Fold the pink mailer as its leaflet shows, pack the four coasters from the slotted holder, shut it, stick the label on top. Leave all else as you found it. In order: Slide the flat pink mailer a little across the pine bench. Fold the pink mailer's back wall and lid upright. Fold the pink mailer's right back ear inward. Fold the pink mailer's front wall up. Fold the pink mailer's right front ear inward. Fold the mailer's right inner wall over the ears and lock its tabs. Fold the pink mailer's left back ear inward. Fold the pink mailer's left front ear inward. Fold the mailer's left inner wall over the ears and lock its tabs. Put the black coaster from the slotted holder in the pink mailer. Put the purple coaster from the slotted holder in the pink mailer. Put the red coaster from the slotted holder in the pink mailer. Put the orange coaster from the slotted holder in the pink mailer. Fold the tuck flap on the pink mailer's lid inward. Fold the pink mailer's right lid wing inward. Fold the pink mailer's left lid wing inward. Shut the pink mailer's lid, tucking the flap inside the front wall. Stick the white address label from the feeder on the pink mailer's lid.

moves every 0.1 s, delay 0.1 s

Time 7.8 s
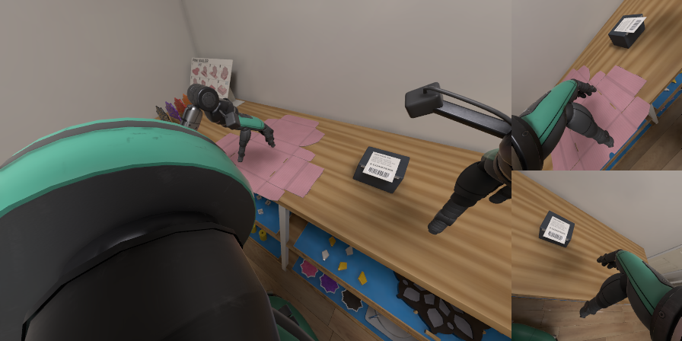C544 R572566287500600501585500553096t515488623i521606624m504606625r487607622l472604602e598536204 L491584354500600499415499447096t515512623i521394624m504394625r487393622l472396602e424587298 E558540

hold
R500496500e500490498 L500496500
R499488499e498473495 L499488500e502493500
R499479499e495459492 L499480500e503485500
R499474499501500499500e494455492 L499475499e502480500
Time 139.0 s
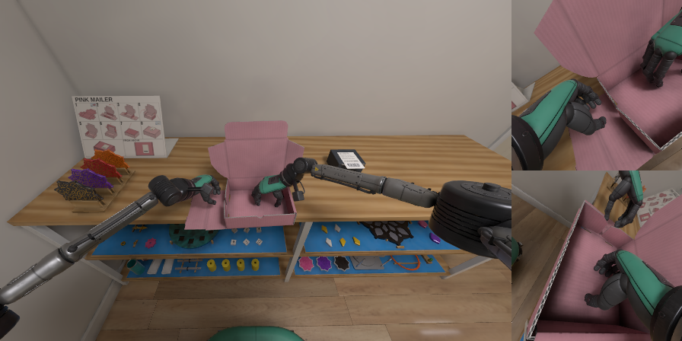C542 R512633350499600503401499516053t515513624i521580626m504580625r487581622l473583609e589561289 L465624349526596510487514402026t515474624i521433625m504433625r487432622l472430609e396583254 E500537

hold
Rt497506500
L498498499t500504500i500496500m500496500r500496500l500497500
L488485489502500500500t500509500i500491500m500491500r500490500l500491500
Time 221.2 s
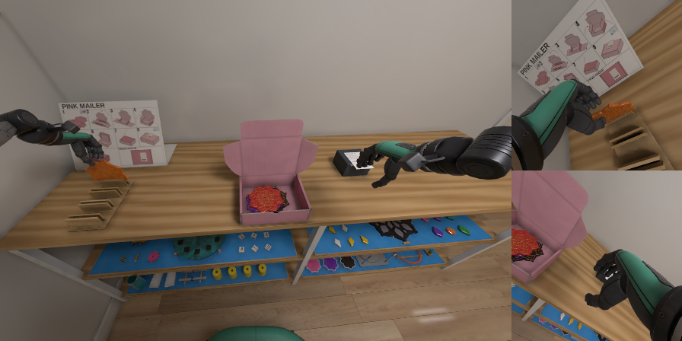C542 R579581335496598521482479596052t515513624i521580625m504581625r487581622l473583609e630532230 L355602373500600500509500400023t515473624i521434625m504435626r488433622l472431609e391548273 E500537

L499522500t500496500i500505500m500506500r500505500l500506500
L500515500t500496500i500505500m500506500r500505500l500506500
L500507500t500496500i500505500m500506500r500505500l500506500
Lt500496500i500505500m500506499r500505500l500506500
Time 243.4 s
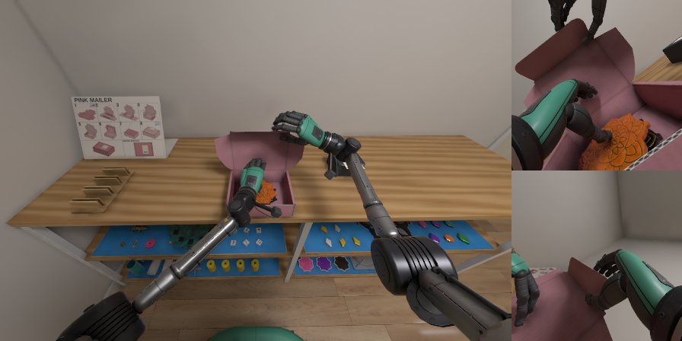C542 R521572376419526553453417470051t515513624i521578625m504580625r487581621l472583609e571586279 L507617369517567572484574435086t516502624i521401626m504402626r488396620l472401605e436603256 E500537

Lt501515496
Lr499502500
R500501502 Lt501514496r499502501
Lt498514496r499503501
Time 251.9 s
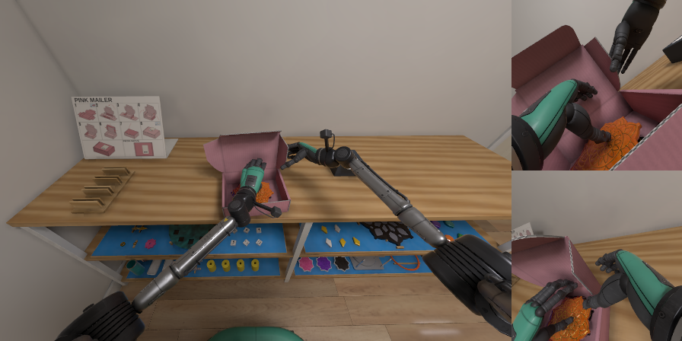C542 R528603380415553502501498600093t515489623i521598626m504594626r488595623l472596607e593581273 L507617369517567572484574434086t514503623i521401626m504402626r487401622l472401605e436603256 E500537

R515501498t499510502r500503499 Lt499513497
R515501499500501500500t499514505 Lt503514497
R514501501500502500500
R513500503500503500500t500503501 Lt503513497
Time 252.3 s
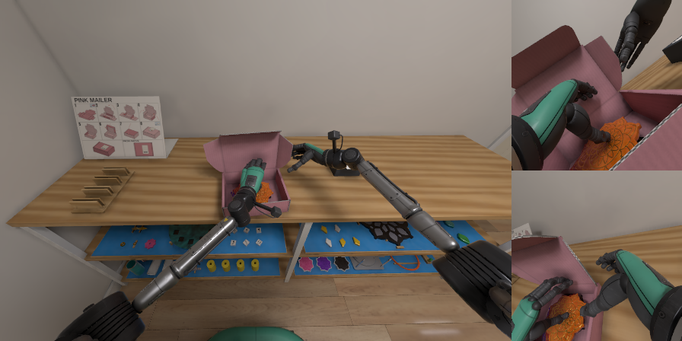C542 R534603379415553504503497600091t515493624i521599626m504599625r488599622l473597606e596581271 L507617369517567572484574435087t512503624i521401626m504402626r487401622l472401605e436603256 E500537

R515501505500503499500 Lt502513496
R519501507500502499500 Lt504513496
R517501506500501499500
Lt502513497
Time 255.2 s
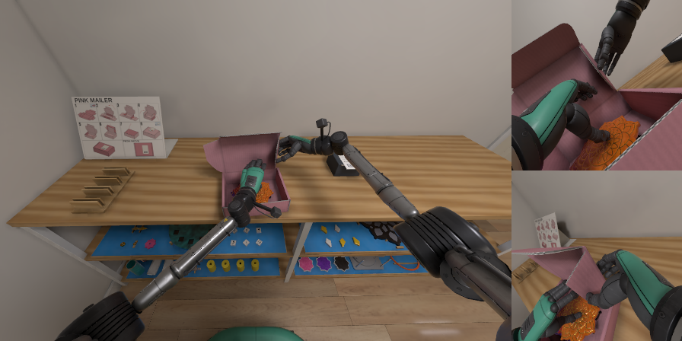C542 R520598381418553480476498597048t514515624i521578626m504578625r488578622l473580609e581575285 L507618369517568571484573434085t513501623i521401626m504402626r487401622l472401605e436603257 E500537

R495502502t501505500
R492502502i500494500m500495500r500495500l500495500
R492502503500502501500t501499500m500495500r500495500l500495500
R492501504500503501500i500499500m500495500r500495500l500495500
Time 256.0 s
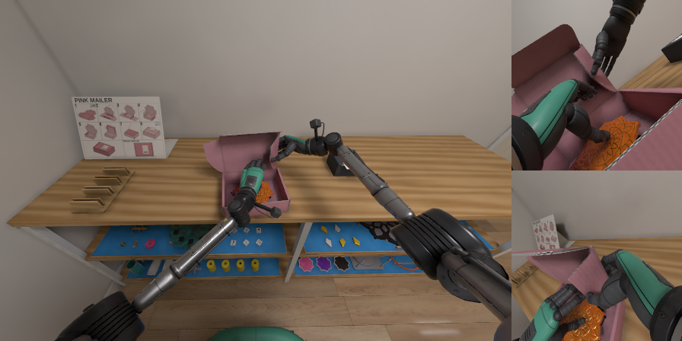C542 R516598382416553484480497598038t514517624i521571626m504567626r488567622l473568609e580576285 L507618369517568571484573434085t513501623i521401626m504402626r487401622l472401605e436603257 E500537

R496501504499503500500t501509499i500494499m500499499
R497502504499503500500t501510499m500501499
R498502505m500499500l500498500
R498502504500502500500t501507500i500496500m500497500l500497500
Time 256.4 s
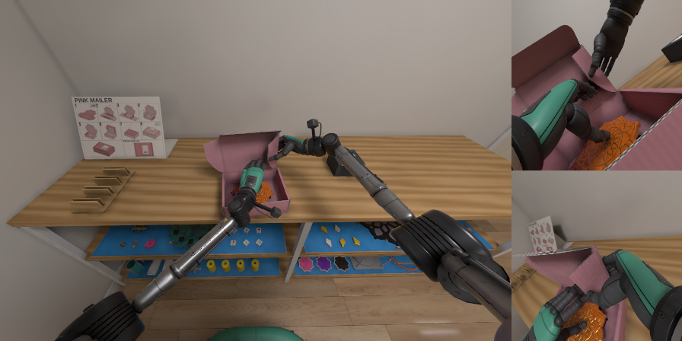C542 R515598383416553487484498599029t515522624i521566625m504566625r488564622l473565609e580577284 L507618369517568571484574434085t513501623i521401626m504402626r487401622l472401605e436603257 E500537

R499501503500501500500t501508499i500496499m500496500
Rt501509498i500495499m500496499r500498499l500498500
Rt500510498i500494499m500495499l500497500
Rt500510498i500494499m500495499
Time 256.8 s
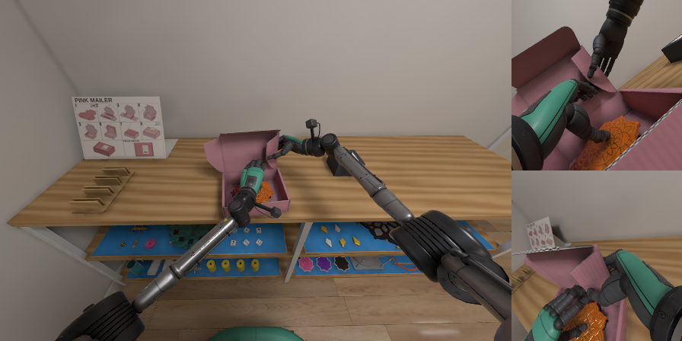C542 R514598384416553488485498599022t515526623i521563625m504563625r488563621l473562609e580577284 L507618369517568571484574434085t513501623i521401626m504402626r487401622l472401605e436603257 E500537

Rt500510498i500494499m500495499
Rt501510498i500493499m500494499l500498500
Rt501511497i500493498m501494498l500497500
Rt501511497i499492498m501493498l500497500
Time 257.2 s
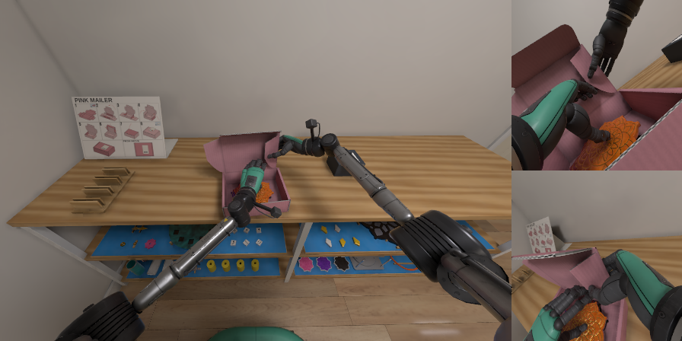C542 R514598384416553488485498599012t515532623i521559625m504559625r488562621l473560609e580577284 L507618369517568571484574434085t513501623i521401626m504402626r487401622l472401605e436603257 E500537

Rt501511497i499492498m501493498l500497500
Rt501510497i499492498m500493498r500499500
Rt500510497i500492497m500493498l500497500
Rt501513496i500491497m500492497l500497500 Lr500499500
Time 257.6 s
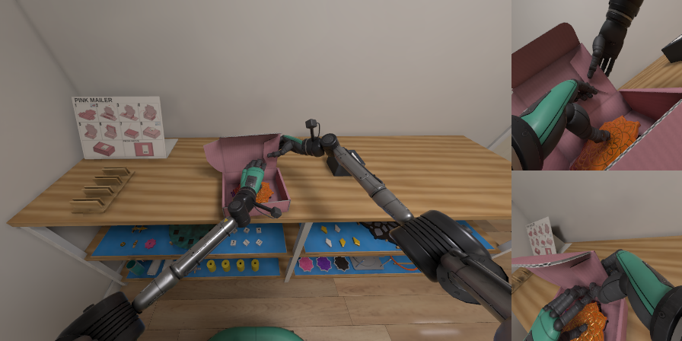C542 R514598384416553488485497599004t515536622i521555624m504556625r488561621l472556609e580577284 L507618369517568572484574434085t513501623i521401626m504402626r488402622l472401605e436603256 E500537

Rt501510497i500493498m500494498l500498500
R502502500500499500500t500503499i500498499m500498499l500500499
R503502499500498500500t500499500i499501500m500501500r500501500l500502500
R505502498499497500500t500499500i499502500m500502500r500502500
R507501497499496500500t500498500i500502500m500502500r500503500l500502500 Lr499498500
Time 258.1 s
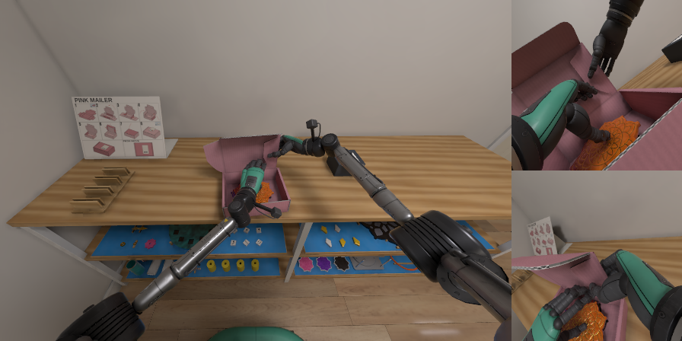C542 R515598383416553487483497598008t515535623i520557625m504558625r488561621l472557609e580577284 L507618369517567572484574435084t513501623i521401626m504402626r488402622l472401605e436603256 E500537

R509502497499496500500t500499499i500501499m500501499r500504500l500502500 Lr499497500
R512502497499496500500t501495500i500505499m501505499r500506500l500506500
R514502498500496500500t501487500i500512499m501512498r500511501l501518499
R516502499t501478501i500518499m501518498r500512501l501519499
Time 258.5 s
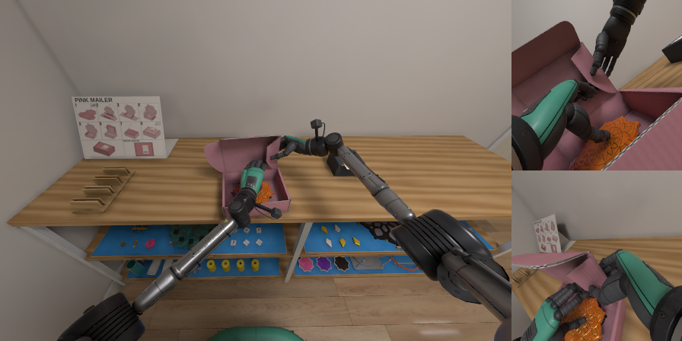C542 R517598381417552482477497597019t515530623i521564625m504565627r488566621l472562610e581576284 L507618369517567572484574435084t513501623i521401626m504402626r488403622l472401605e437604256 E500537

R517502501t500471500i500524498m500521497r500513501l500521499 Lr499496499
R516502503499501499500t500476500i500527498m500521499r500515501l499518498 Lr499497499
R515502506499502499500t499483500i500518500m499517500r500518501l499516497 Lr500500499
R514501508500502500500t499491500i500506501m499511501r500517499l500512496 Lr500501500
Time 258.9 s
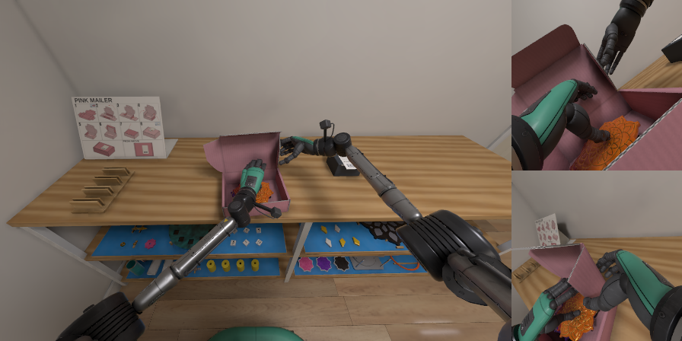C542 R524598381417553481476498597079t516499624i521595624m505591624r488584623l472590609e583575284 L507618369517568572484574434084t513501623i521401626m504402626r487399621l472401605e436603256 E500537

R517501510500502500500t500497501i500501502
R519501511t500501500r500506499 Lr500501501
R513502507r500502500
Rt500501500
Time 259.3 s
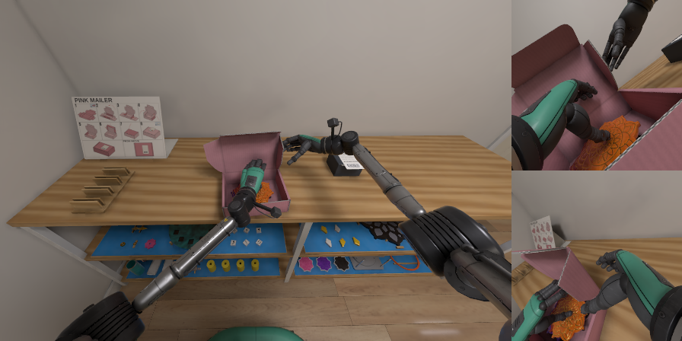C542 R531598384417553483479497598090t515494624i521599625m504599625r488598622l473599605e583573285 L507618369517568571484574434084t513501624i521401626m504402626r487400621l472401605e436603257 E500537

R501502502
hold
R503501502500501499500 L500508501t503505499i500502500m500502500r500502500l500502501
R518500498502502498500 L501493496t502495501i500507500m500508500r500508500l500507503
R532500492504503497500 L499475490501499499500t502491501i500511500m500511500r500511500l500510504
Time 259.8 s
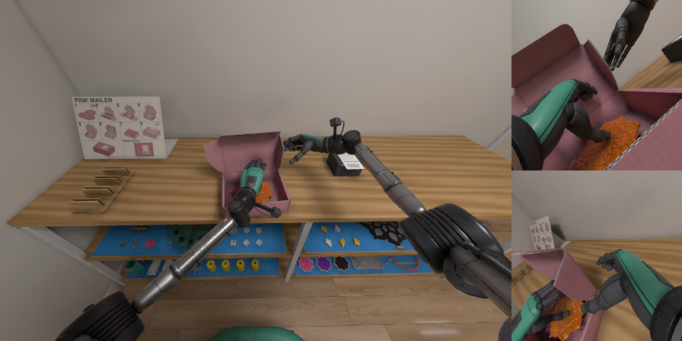C542 R533598384417554484479497598089t515495624i521599626m504599625r487599622l473599605e585574284 L507618369517568571484573434082t513500624i521403626m504403626r487402622l472402606e435603256 E500537

R528499483507505495500e535509472 L490465486501498497500t500488501i500510500m500511500r500511500l500510503
R513499474510506492500 L477471482498497495500t500489500i500510500m500512500r500511500l500508501
R504500470512507491500 L465481482495497493500t500491500i500510500m500510500r500511500l500505500
R502500470512507491500 L458489484494496492500t500497500i500504500m500505500r500505500l500504500e465495485
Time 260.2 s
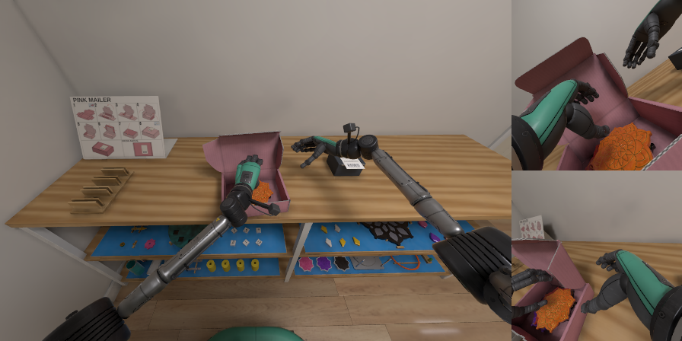C542 R542599376422563498487487598089t515495624i521599626m504599625r487599622l473599605e600578269 L500606362519569570490573432057t515489625i521416626m504417626r487416622l472415609e425603251 E500537

R502501471511507491500 L456493486494496491500t500497500i500504500m500503500r500504500l500504500
R503502472511507491500 L457494487494496491500t500499500l500504500
R503502472512506491500 L457493486494496492500t501492499i500505499m500504499
R503502470512506491500 L456493485493496492500t500499500i500501500m500501500
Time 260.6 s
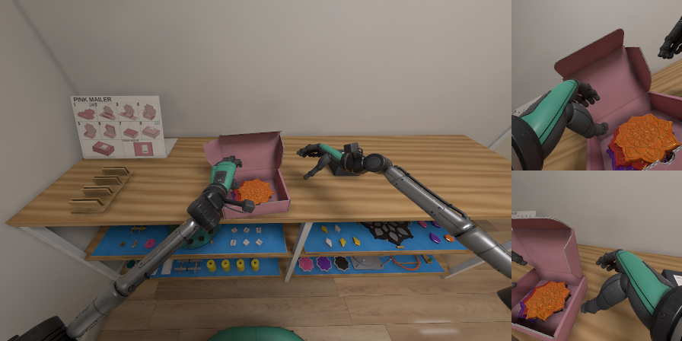C542 R545599365433572519495471596089t515495624i521599626m504599625r487599622l473599605e613575253 L481603355524572565503567425049t515485625i521421626m504422626r487421622l472420609e411599243 E500537

R502501470512506491500 L456493486493496492500i500501500e466482481
R497501473512506491500 L457494489493496491500i500499500e467479484
R480503483512504491500 L465495504492498489500e474479498
R464505493512501490500 L474495520490500487500e481480514
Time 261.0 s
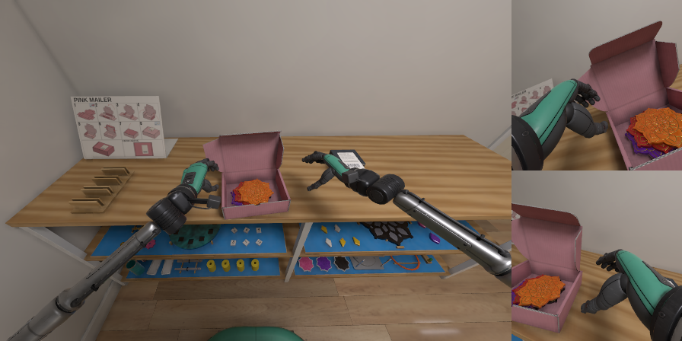C542 R545600354446575538498454589089t515495624i521599626m504599625r487599622l473599605e613581241 L463600350530575559515557420046t515484625i521422625m504423626r487422622l472420609e397591237 E500537

R455505499512500489500 L478494529489501485500e485479521
R453505499512500489500 L478495529489501485500e486477522
R453505497513499489500 L478494527490501485500
R454505497513499489500 L478494526490501485500
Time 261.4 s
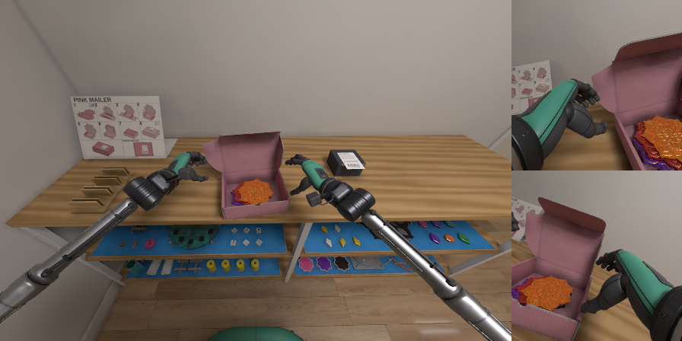C542 R526602353457574551490440579089t515495624i521599626m504599625r487599622l473599605e595598240 L455599361548575546524540411047t515484625i521422625m504423626r487422622l472420609e392582246 E500537

R454507501512499490500 L478494527490501485500
R456510508511500490500 L478495528490501485500
R461515519509500492500 L478496530489501485500
R468518527507500494500 L482498532490501486500
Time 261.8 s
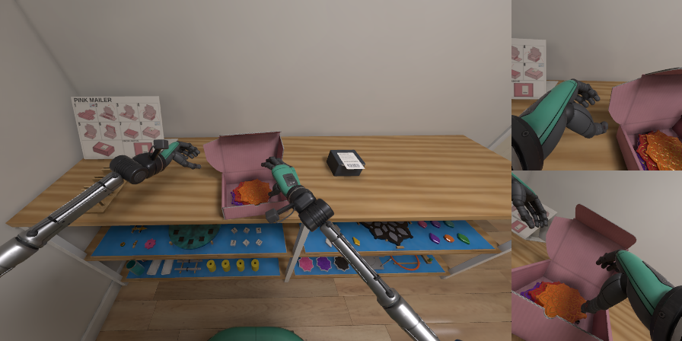C542 R509605354467571562480430569089t515495624i521599626m504599625r487599622l473599605e580605241 L448596371563569536529522407047t515484625i521422625m504423626r487422622l472420609e389575253 E500537

R475521529505499496500 L495503537493501489500
R482523525504500497500 L511509538496500494500
R491524518 L526509525498500498500
R497522511501500500500 L533504509
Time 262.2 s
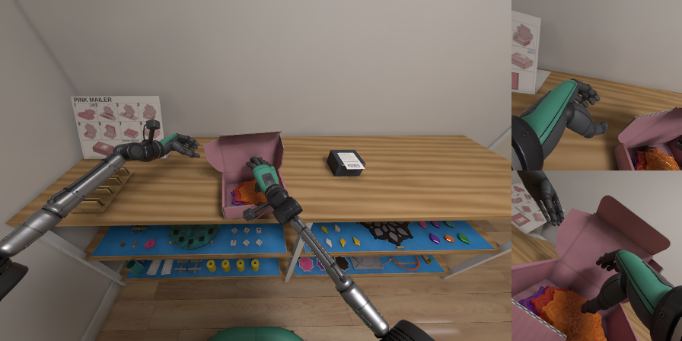C542 R497615366472567568474426562089t515495624i521599626m504599625r487599622l473599605e562607247 L447598387575561526529506404047t515484625i521422625m504423626r487422622l472420609e400574269 E500537

R500513504 L523501500
hold
Rt500494499 L501501501
Rt500491499
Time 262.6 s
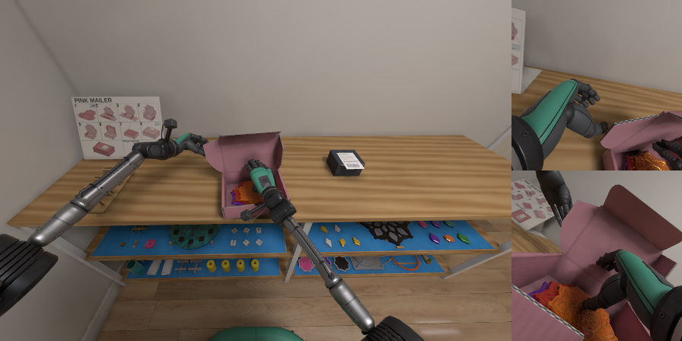C542 R496618369472567569474426562082t515502625i521599626m504599625r487599622l473599605e560607249 L455598388574561527529507405047t515484625i521422625m504423626r487422622l472420609e402575271 E500537

Rt501490498
Rt501489498
Rt501488497
Rt501487497 L500501502
Rt501486497
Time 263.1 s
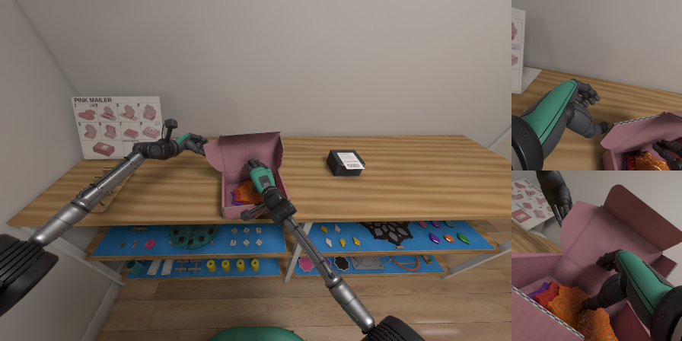C542 R496618369472567569474426562083t515501625i521599626m504599625r487599622l473599605e560607249 L455598388574561527529507405047t515484625i521422625m504423626r487422622l472420609e402575271 E500537

Rt501485497
Rt501485497
Rt501484496
R503509501t502483495 L501500495500501499500
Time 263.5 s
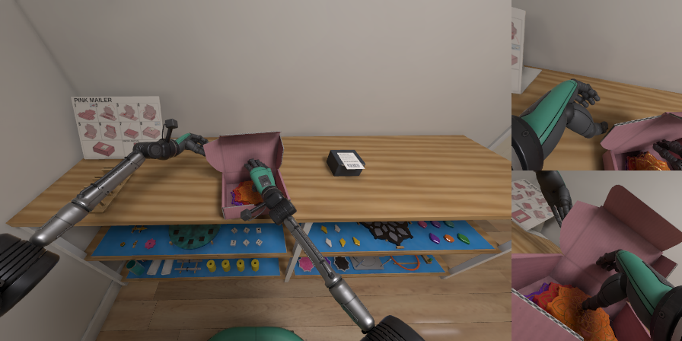C542 R496618369471567569474426561084t515500626i521599626m504599625r487599622l473599605e560607249 L455598389574561527529507405047t515484625i521422625m504423626r487422622l472420609e402575271 E500537

R503513501t502482495 L502500485500502499500
R502514500t501482495 L504501479499504498500
Rt501481495 L508502478499507496500
Rt502479494 L513503481499509495500
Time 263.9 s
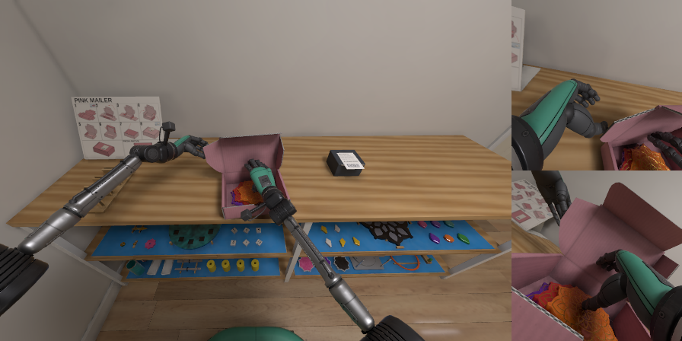C542 R496618369471567569474425561083t514501626i521599626m504599625r488598622l473599605e560607249 L456598382577560523525506403045t514482624i521422625m504423626r487422622l472420609e398576266 E500537

Rt502477493 L517503484498510495500
Rr500502500 L522502488498510496500t501503500
Rt503476493 L526502493498509496500t502506500e507503506
Rr500503499 L528503499499508497500t504507500e511503510
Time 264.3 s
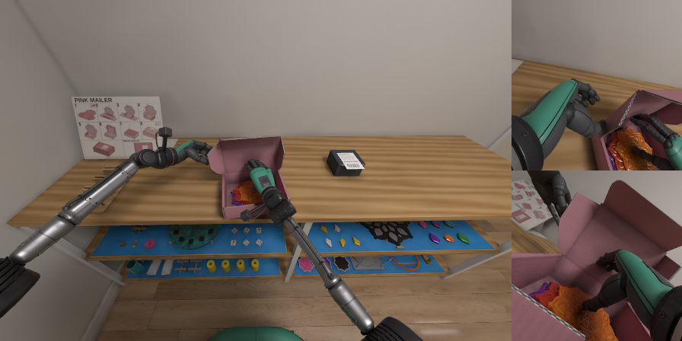C542 R496618369472566569474425561084t514500625i521599626m504599625r488597622l473599605e560607248 L462598375582555513513503401043t512480624i521422625m504423626r487422622l472420609e398577265 E500537

Rt504477493 L529502504499506498500t505507501
Rt504478493r500504499 L524501505t505507501
R503514501 L512501504500501500500
Rt504479494r500500501 Lt503501500
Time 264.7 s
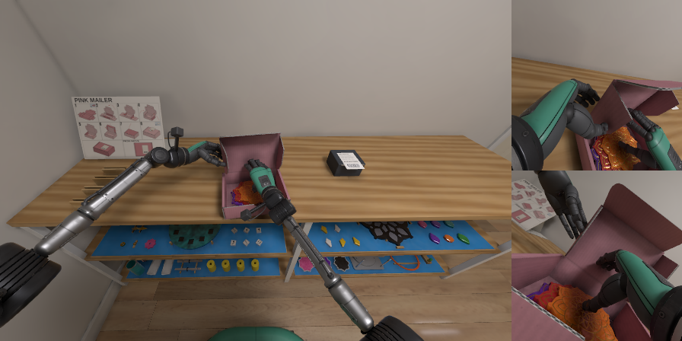C542 R496618369472567569474425561084t515500625i521599626m504599625r488600621l473599605e560607249 L474599375585553505504502400050t515488624i521422625m504423626r487422622l472420609e403579269 E500537

Rt506480495r500499501 Lt503499500
Rt507482495
Rt507483496r500499500 L501501502t502498500
Rt507483495 Lt502497500
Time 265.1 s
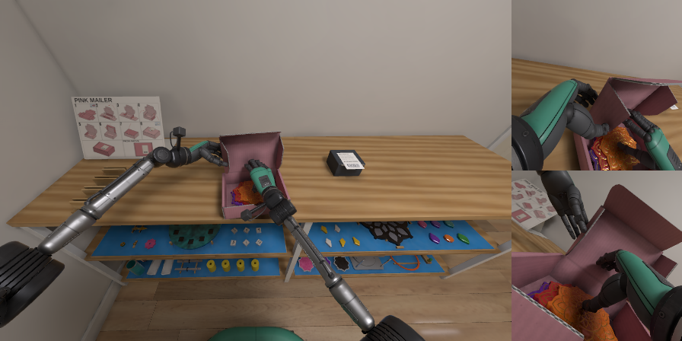C542 R496618369472567569474426562083t516501625i521599626m504599625r488600622l473599605e560607249 L474599375585553505504502400050t516488624i521422625m504423626r487422622l472420609e403579269 E500537

L502501502t500495500i500505500m500506500r500505500l500505500
L504501503t499500500
Rt504482496 L506501503i500505500m500506500r500506500l500505500
Rt505481496 L507502504499498500500t500501500i500505500m500506500r500506500l500505500
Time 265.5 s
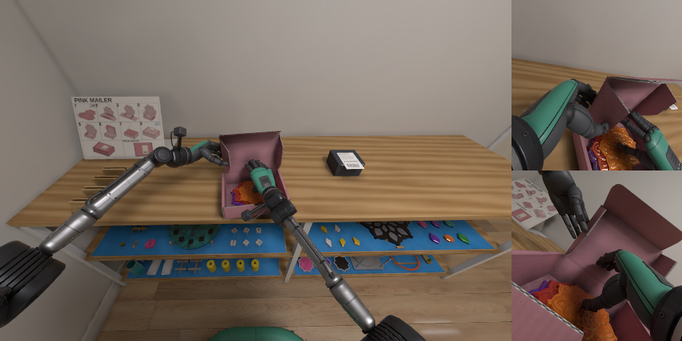C542 R496619369472567569473426561082t516502624i521599626m504599625r488599622l473599605e560607249 L475598375585553505504502400044t515486624i521426625m504428626r487426622l472424609e404579270 E500537

Rt501482496 L507502505499496500500i500505500m500506500r500506500l500505500
L507502505500496500500i500505500m500506499r500506500l500505500
Rt500482495 L506501505500497500500i500505500m500506499r500506500l500505500
Rt502482496 L504501505500497500500i500505500m500505500r500506500l500505500
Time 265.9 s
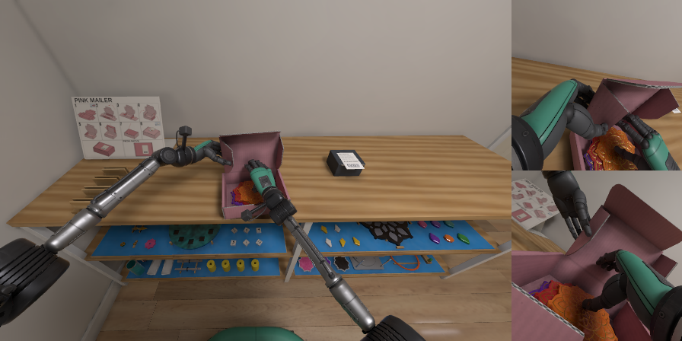C542 R496618369472567569474426562082t515502624i521599626m504599625r488599622l473599605e560607249 L477599377584553508508502400039t514487624i521432625m504435625r487433622l472430609e405579271 E500537

Rt500482496 L504501504i500505500m500504500r500506500l500505500
Rt502482496 L504502504500498500500i500505500m500504500r500506500l501505500
Rt501482496 L503502505500497500500i500505500m500505500r500506500l501505500
Rt503482496 L502502505500497500500i500505500r500506500l500505500
